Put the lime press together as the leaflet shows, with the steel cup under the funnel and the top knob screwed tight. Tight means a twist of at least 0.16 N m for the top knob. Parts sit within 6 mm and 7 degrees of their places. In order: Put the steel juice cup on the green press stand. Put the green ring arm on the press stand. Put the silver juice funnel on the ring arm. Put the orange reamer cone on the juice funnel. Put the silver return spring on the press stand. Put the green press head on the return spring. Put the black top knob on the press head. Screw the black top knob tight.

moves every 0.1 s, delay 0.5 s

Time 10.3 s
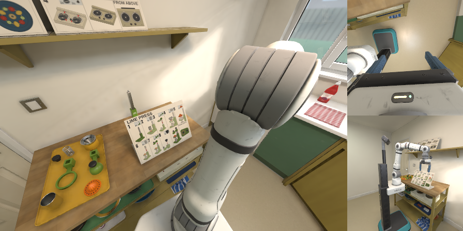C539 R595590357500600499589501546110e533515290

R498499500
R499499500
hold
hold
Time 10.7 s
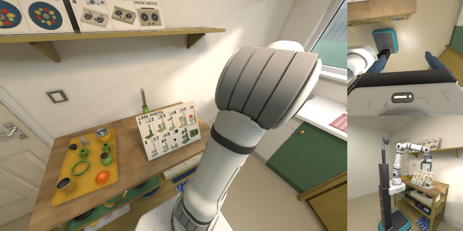C539 R595590356501600499589500546110e534515289

hold
hold
hold
hold
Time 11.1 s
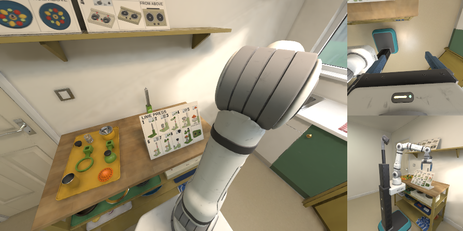C539 R595590356500600499589500545110e533515289

hold
hold
B500500500
B505500499
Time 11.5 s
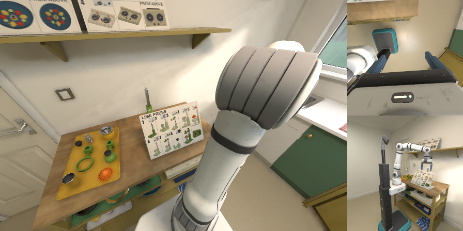C539 R595590356500600499589500545110e533515290

B516500495
B527500491
B532499485
B530499482
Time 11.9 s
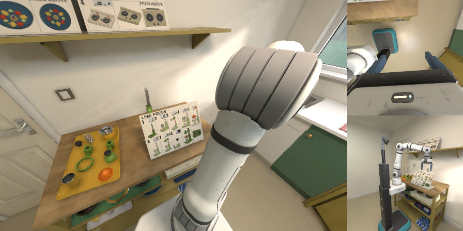C539 R595590356500600499589500546110e533515290

B520498481
hold
hold
hold
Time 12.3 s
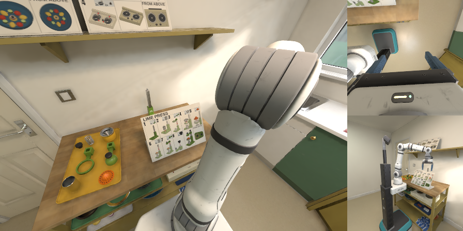C539 R595590356500600499589500546110e534515288

hold
hold
hold
hold
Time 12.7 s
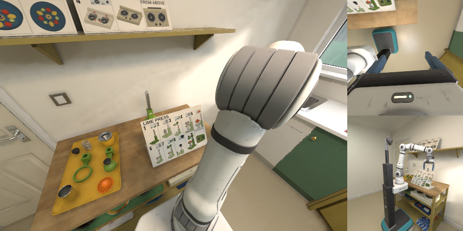C539 R595590356500600499589500545110e533515290

R485504496500500500462 B500500500
R468509493
R451513488
R442515486500499500500
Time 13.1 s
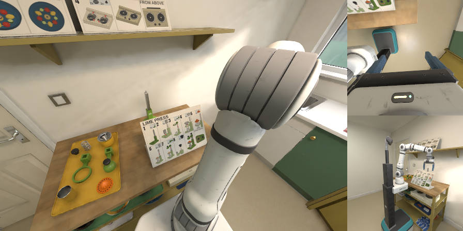C539 R595590356500600499589500545110e533515289

R437518485
R434518484
R434518484
R434518484500499501500
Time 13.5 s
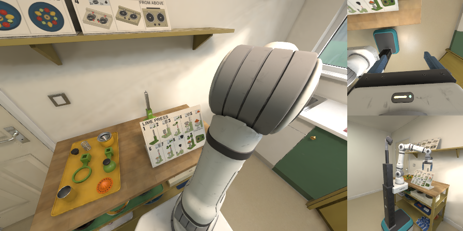C539 R589592355500600499589500545104e529514287

R434518484
R433518484
R433518484
R433518484500499502500
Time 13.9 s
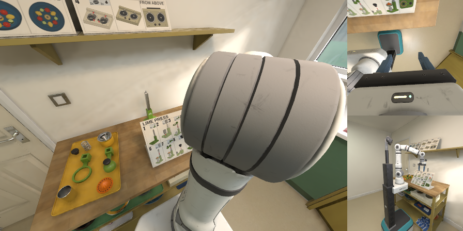C539 R565598349501600499589500546072e519513273

R433519484
R433519484
R433518484
R433518485500499501500
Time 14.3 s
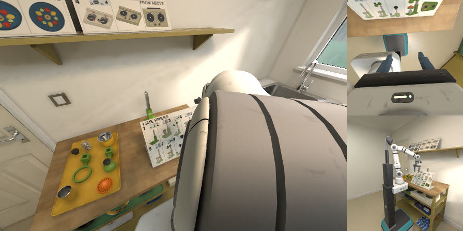C539 R535607342502600499588499547072e516515259

R433518485
R433518484499499502500
R433518484
R432518484
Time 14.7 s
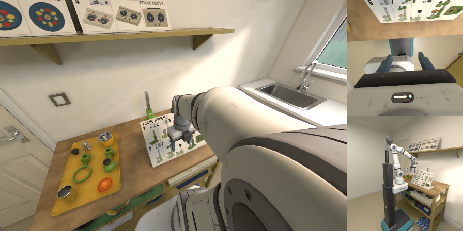C539 R509614336501600500588499548072e524516253

R432518484
R432519484500499501500
R432519485
R432518485
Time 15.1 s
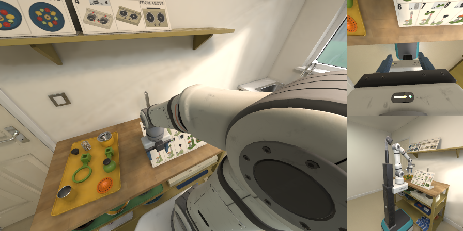C539 R482622330501600500587499549072e529514264

R432518484
R432518484499499502500
R432519484
R432519485
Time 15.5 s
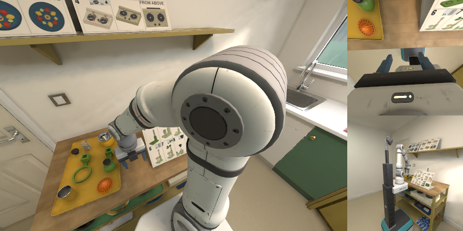C539 R455629323501600500587499550072e517513279

R432519484500499501500
R432518484
R432519484
R433519485
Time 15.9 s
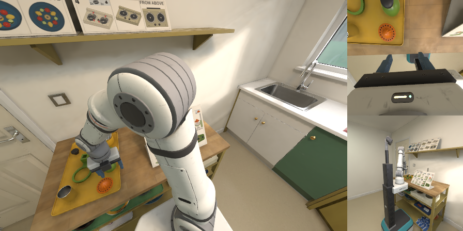C539 R429637317501600500586499551072e496517288

R435518485500499501500
R440516486
R452513489
R465510493
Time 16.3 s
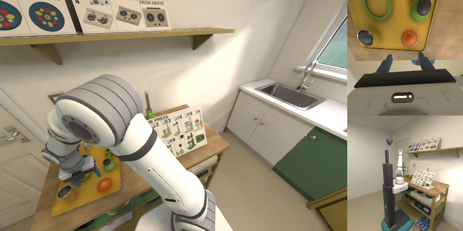C539 R402644311501600500586499551072e474526290

R481506496
hold
R499500500
hold
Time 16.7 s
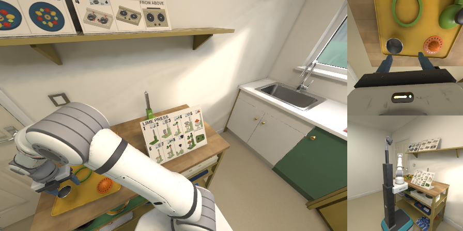C539 R377651305500600501585499552072e455539290

hold
hold
R500513503
R500526506499500499500
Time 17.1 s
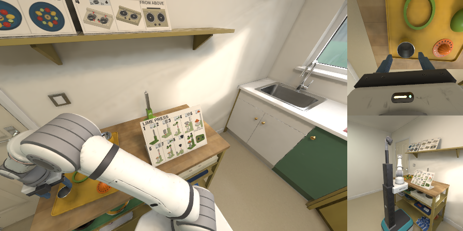C539 R371653303500600500585500552072e448545289

R499531505
R499524502
R500513499
hold
hold
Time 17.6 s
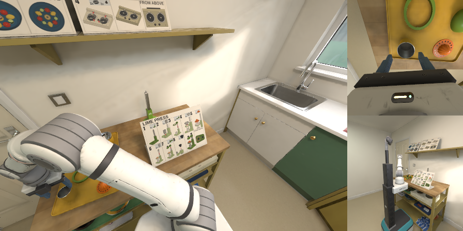C539 R370654304499600500585500552072e448546289

R501500500500500500479
hold
hold
hold
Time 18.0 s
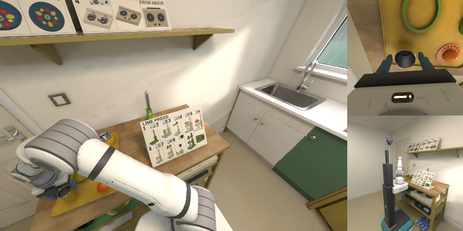C539 R370664305501600499585500552072e444551291

R500499500
hold
hold
R500500500500500500495
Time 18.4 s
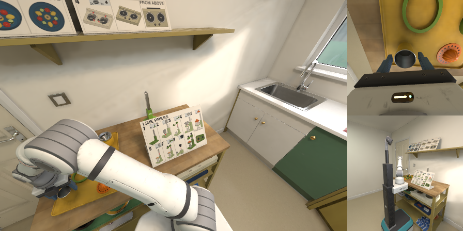C539 R370665305501600499585500552066e444551291

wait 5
R500484501
R502468503
R506451509
R513447518
R522454533
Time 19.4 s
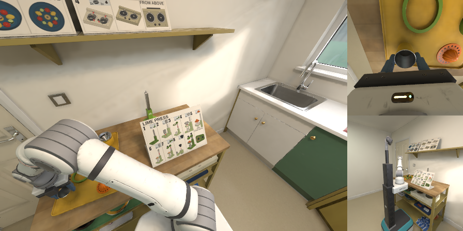C539 R370665305501600499585500552055e444551291

R531468546
R536483554
R537493557
R538498558501500500500
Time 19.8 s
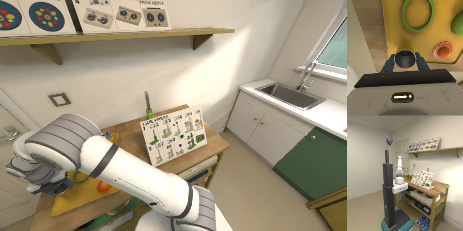C539 R371654306500600499585500552055e448545291

R539499558
R539499558
R538499558
R538500558
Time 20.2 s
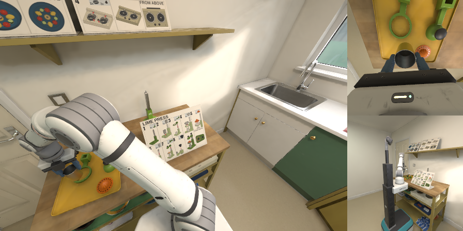C539 R382640323500600499585500552055e460536297

R538500558
R538500558
R538500558
R539501557
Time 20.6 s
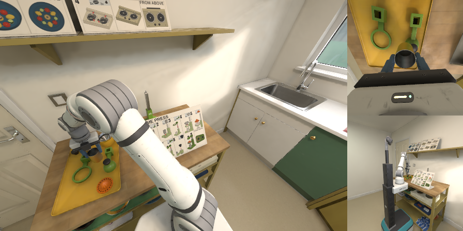C539 R398639346500600499585501552055e468534306

R540503556
R540507556
R540512555
R541517553
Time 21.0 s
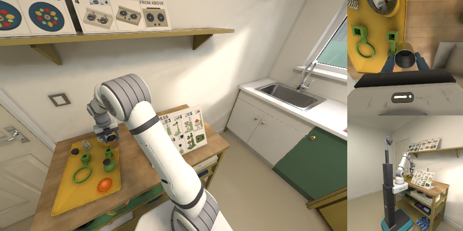C539 R413639370500600499585501552055e474534317

R541520551
R539521548
R536521544
R529517535
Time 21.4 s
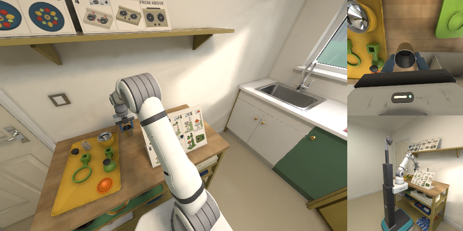C539 R429640393500600499585501552055e480538328

R522512525
R512506513
hold
hold
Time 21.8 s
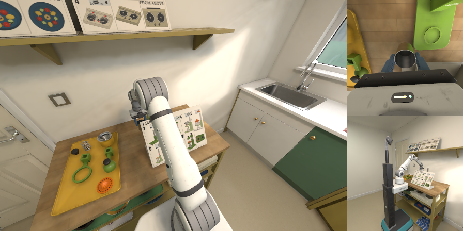C539 R444647411500600499585501552055e485546341

hold
hold
R511502509
R522506518
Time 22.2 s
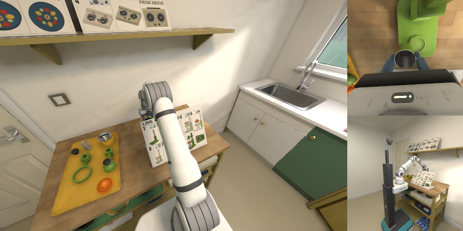C539 R455654424500600499585501552055e488552349

R525512519
R518515514
R508514506
R503512502
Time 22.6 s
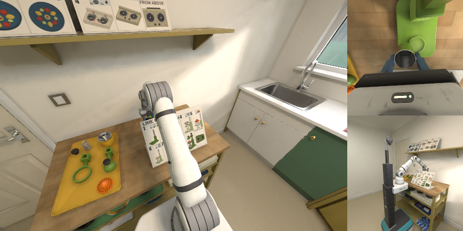C539 R455654424500600499585500552055e488552349

hold
R500502500
hold
hold
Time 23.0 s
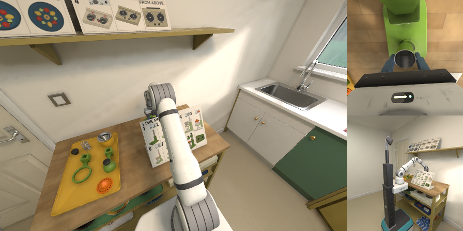C539 R463658431500600499585501552055e492556353

R500501500500500500513
hold
hold
hold
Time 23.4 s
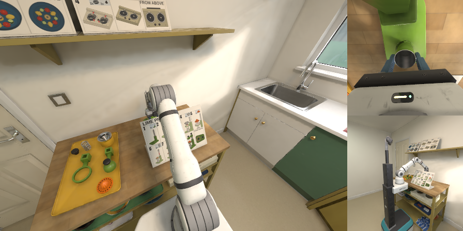C539 R464661431500600499585500552055e492558355

hold
hold
hold
hold
R497484498
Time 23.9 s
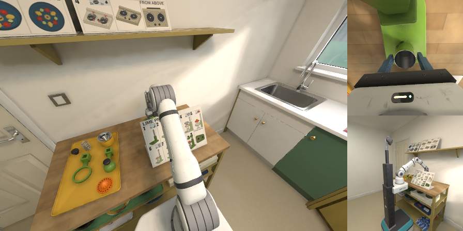C539 R464662431500600499585500552068e492558355

R492470495
R475464485501501500500
R459472472
R447482462501501501500
R446491456502502502470
R448498453504504502500
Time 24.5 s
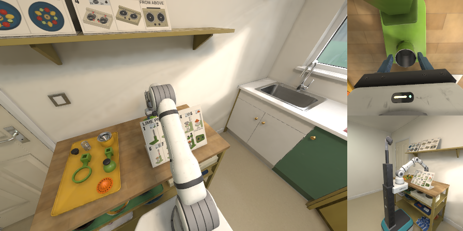C539 R463658431500600499585500552068e492557354

R448502452504505502500
R448504451504505503500
R449505452505505503500
R450505451505505503500
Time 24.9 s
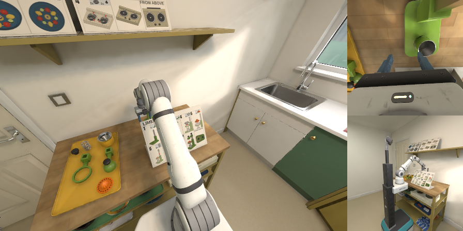C539 R450648422500600500586500551068e487550346

R449504450505505503500
R450504451504505503500
R450504451504505502500
R450505451505505502500
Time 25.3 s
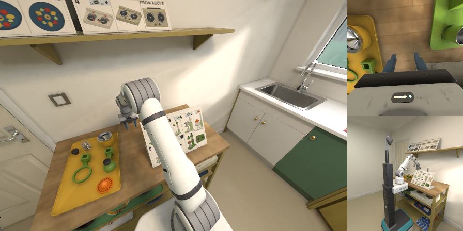C539 R426649400497600507589500545045e478543334

R449505451505505502500
R449505451505505503500
R450504452505504502500
R452504453505504502500
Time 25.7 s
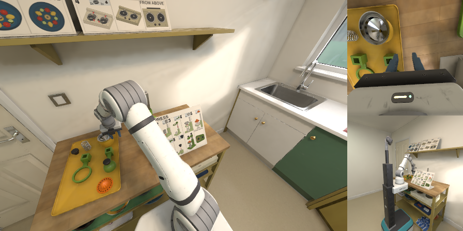C539 R405651381494599515593500538038e469541323

R455504456504504502500
R464503465503504502500
R474502475503503501500
R486501486
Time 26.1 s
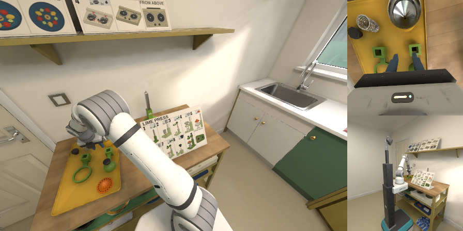C539 R384653361493597523595500531038e458543312

hold
hold
hold
hold
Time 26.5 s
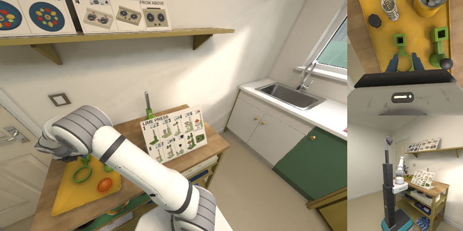C539 R368654345493595529597500526038e448549302

R500510503
R499521507
R498530510
R497532510500499501500
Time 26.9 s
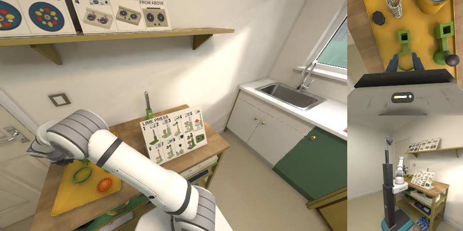C539 R365654343493595530597499525038e446551300

R498532509
R499531509
R499525507
R499518504
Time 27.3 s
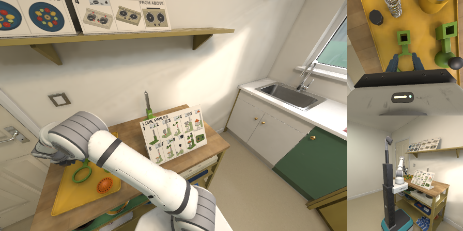C539 R365660344493595530597499525038e444553301

R500508501
R500502500
R500500500
R500500500500500500476
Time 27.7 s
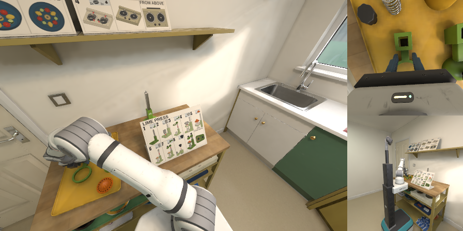C539 R364673348492595530597500526038e440561305

hold
hold
hold
hold
hold
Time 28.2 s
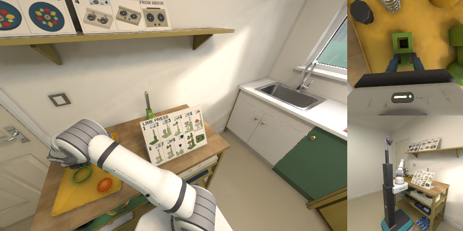C539 R364676349492595530597500526038e439563306

hold
hold
R500486501
R503471503
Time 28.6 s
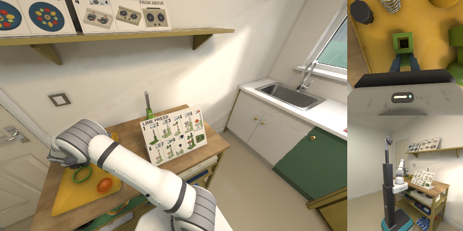C539 R364676349492595530597500526024e439563306

R512457514500499500500
R523455525500498500500
R532459536500497500500
R537464541500496500500
R539466543500496500500
R538466544500496500500
